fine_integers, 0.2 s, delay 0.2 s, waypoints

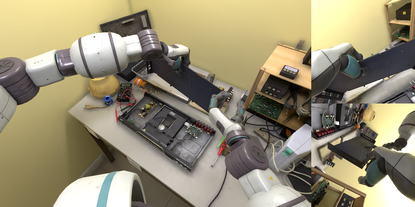R 468 -572 1006, 71 -69 -13, 69 72 -4, 38, tips 21 33 153, 30 99 156, 6 83 154. L 702 -435 980, 3 -14 -99, -62 77 -13, 0, tips 27 -47 153, 35 -65 155, 6 -67 153. Camera 67 -283 1589, 61 -1 -79, -14 -99 -9
46802,-57205,100598,6150,16217,-5994,3810,2134,3265,15315,3048,9934,15590,586,8298,15407,70191,-43539,98031,10358,-29403,2170,0,2658,-4720,15333,3547,-6459,15475,597,-6680,15319

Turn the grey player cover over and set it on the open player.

45607,-58639,99476,7184,18449,-5419,1972,2161,3315,15325,2953,6605,14946,569,8315,15500,68821,-41774,98167,11296,-29836,3773,60,2494,-7567,14103,2875,-4648,14674,635,-5950,14985
